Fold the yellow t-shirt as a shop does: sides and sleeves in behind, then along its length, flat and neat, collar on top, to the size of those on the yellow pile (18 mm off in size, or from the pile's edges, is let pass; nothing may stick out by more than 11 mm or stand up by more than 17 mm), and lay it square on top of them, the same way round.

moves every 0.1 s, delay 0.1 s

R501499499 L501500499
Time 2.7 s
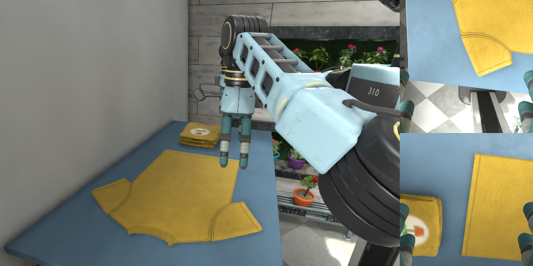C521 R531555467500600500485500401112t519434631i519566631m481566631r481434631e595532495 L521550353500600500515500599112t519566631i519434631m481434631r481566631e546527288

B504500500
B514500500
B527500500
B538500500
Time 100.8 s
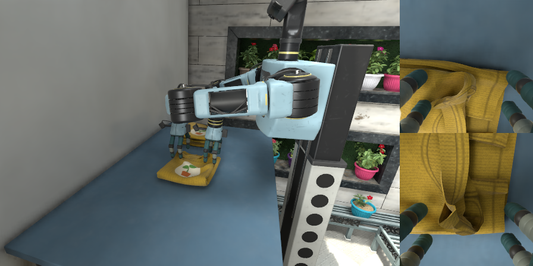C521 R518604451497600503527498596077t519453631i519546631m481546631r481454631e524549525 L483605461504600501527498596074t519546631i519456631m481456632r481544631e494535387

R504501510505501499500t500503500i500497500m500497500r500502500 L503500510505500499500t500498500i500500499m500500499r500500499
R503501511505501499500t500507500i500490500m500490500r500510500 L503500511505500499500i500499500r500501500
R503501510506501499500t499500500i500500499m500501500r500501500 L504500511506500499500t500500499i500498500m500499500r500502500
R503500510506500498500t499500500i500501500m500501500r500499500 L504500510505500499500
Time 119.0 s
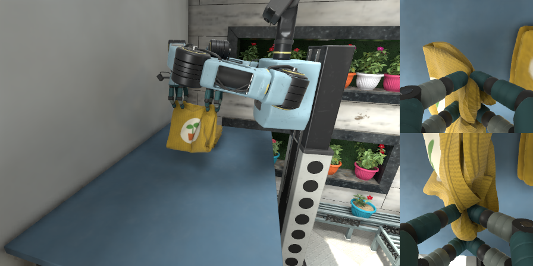C521 R516555456495600496527505596003t518488629i519507628m481505628r481495628e517514533 L482555466502600494527505596000t519511629i519494628m481490629r481511629e497511396

B500494500
B500494500
B500493500
B500492500
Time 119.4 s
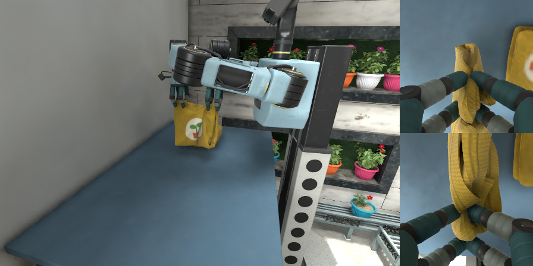C521 R517555458495600496527505596003t518488629i519507628m481505628r481495628e517514535 L482555468502600494527505596000t519511629i519494628m481490629r481511629e497511398

B500491500
B500490500
B500490500
B501489500
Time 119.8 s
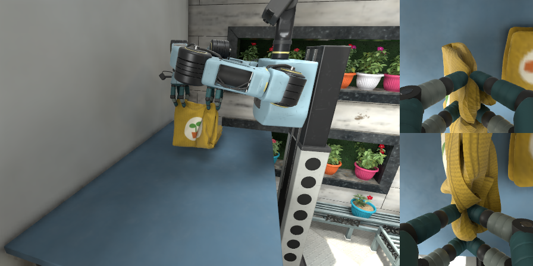C521 R517555462495600496527505596003t518488629i519507628m481505628r481495628e518514539 L482555472502600494527505596000t519511629i519494628m481490629r481511629e498511402

B501489500
B500489500
B500489500
B500489500
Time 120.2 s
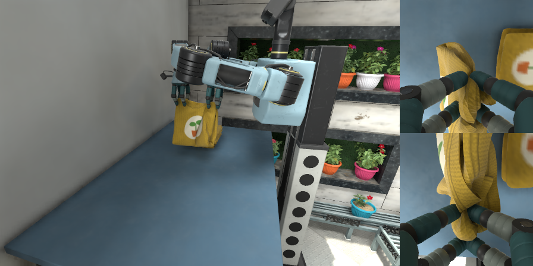C521 R518555467495600496527505596003t518488629i519507628m481505628r481495628e518514544 L483555477502600494527505596000t519511629i519494628m481490629r481511629e499511407

B500489500
B500489500
B500489500
L501500500 B500489500
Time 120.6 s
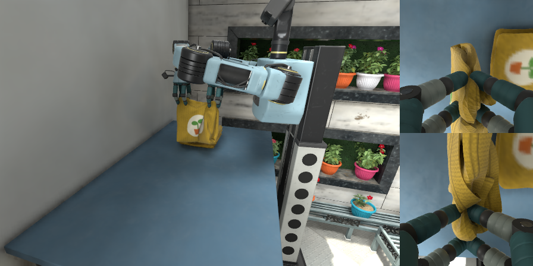C521 R519555471495600496527505596003t518488629i519507628m481505628r481495628e519514548 L484555481502600494527505596000t519511629i519494628m481490629r481511629e499511411

B500490500
B501490500
B501491500
B500491500
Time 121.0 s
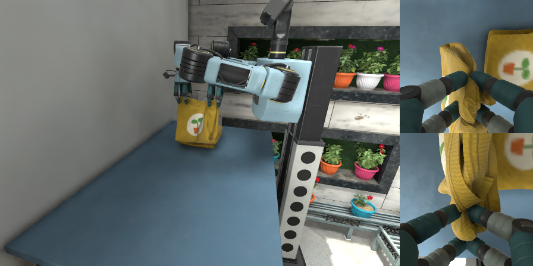C521 R519555476495600496527505596003t518488629i519507628m481505628r481495628e519514553 L484555486502600494527505596000t519511629i519494628m481490629r481511629e500511416

B500492500
B500492500
B500493500
B500494500
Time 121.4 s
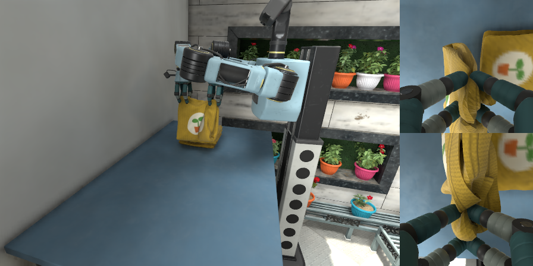C521 R520555479495600496527505596003t518488629i519507628m481505628r481495628e520514556 L485555489502600494527505596000t519511629i519494628m481490629r481511629e500511419

B500495500
B500496500
hold
B500498500
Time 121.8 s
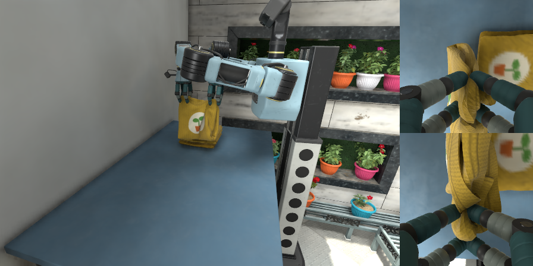C521 R520555481495600496527505596003t518488629i519507628m481505628r481495628e520514558 L485555491502600494527505596000t519511629i519494628m481490629r481511629e500511421

hold
hold
hold
hold
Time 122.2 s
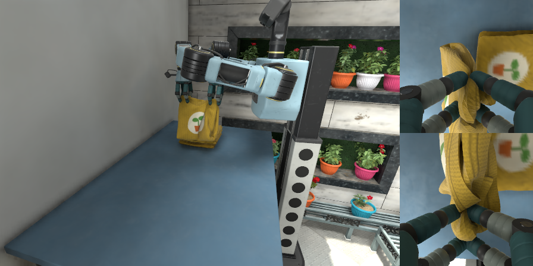C521 R520555482495600496527505596003t518488629i519507628m481505628r481495628e520514558 L485555492502600494527505596000t519511629i519494628m481490629r481511629e500511421

hold
hold
hold
hold
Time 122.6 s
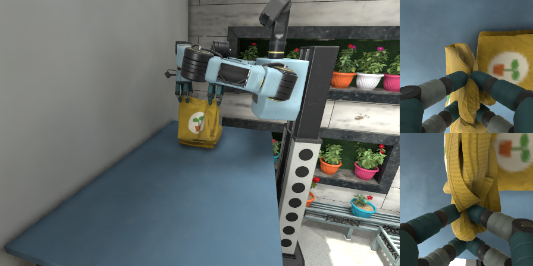C521 R520555481495600496527505596003t518488629i519507628m481505628r481495628e520514558 L485555492502600494527505596000t519511629i519494628m481490629r481511629e500511421

hold
hold
hold
hold
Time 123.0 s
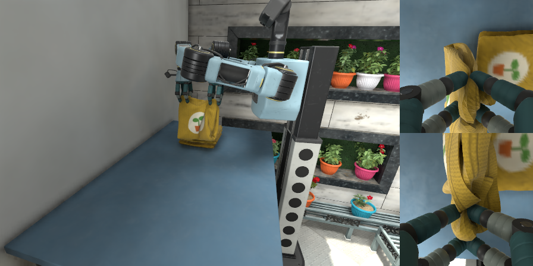C521 R520555481495600496527505596003t518488629i519507628m481505628r481495628e520514558 L485555492502600494527505596000t519511629i519494628m481490629r481511629e500511421

hold
hold
hold
hold
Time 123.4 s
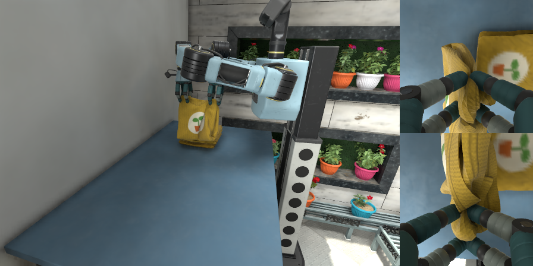C521 R520555481495600496527505596003t518488629i519507628m481505628r481495628e520514558 L485555492502600494527505596000t519511629i519494628m481490629r481511629e500511421

hold
hold
hold
hold
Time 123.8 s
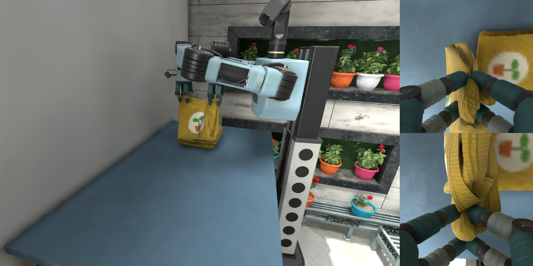C521 R520555481495600496527505596003t518488629i519507628m481505628r481495628e520514558 L485555492502600494527505596000t519511629i519494628m481490629r481511629e500511421

R501500499 L501499499 B500500498
R501500498500499500500 L501499497500499500500 B500501495
R501500497500498500500 L501499494500498500500 B500501492
R501499495500497500500 L501500491500497500500 B500502489
